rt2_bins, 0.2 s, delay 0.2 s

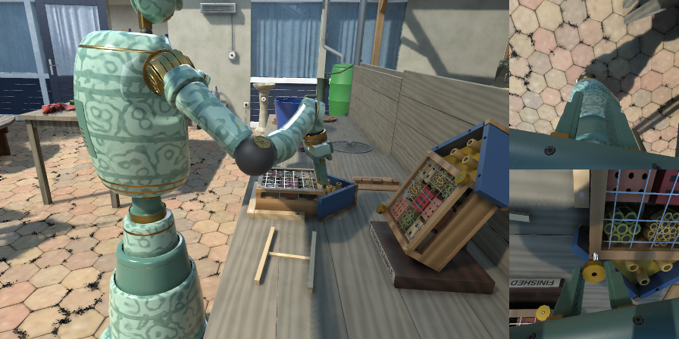R 455 -380 135, 22 -9 -97, 33 94 -1, 27. L 344 330 161, 0 -1 -100, 54 -84 0, 29. Base. Camera -208 -1124 514, 47 82 -34, 87 -49 1

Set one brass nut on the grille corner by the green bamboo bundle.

0 128 128 128 128 128 126 255 128 128 128 128 128 128 187 128 128 128
